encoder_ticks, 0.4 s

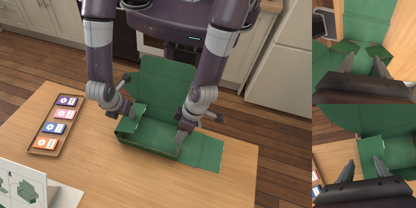R joints -10 54 23 77 8 47 3, 408 -102 104, -38 4 -92, 0 100 4, 58. L joints -6 27 62 76 42 15 -125, 406 115 87, 5 -18 -98, 100 1 5, 57. Torso joints 866. Base. Camera 813 163 741, -59 -21 -78, -35 94 1
1931,2668,2311,2926,2142,2585,2085,58,1982,2355,2750,2917,2530,2215,628,57,866,0,0,2048

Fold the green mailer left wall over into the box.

1930,2670,2310,2924,2140,2588,2087,58,1980,2367,2789,2874,2561,2205,597,27,865,0,0,2048
